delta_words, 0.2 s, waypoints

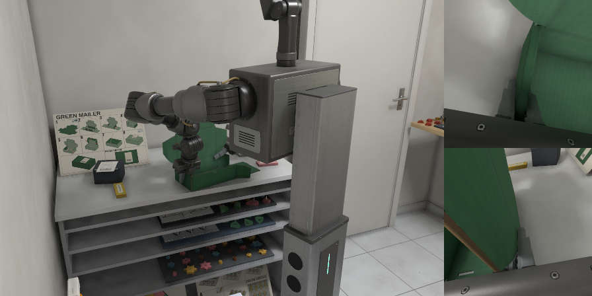R -37 661 1697, -77 40 -49, -54 -1 84, 3. L -177 701 1519, -24 90 35, 83 0 56, 9. Base. Camera 728, 0 34 94, 100 1 0

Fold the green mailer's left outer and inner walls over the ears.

R right 1 down 13 cw 1 tipright 1 close 3 L right 8 up 5 near 10 tipaway 5 cw 1 tipleft 3 close 1 B500500500
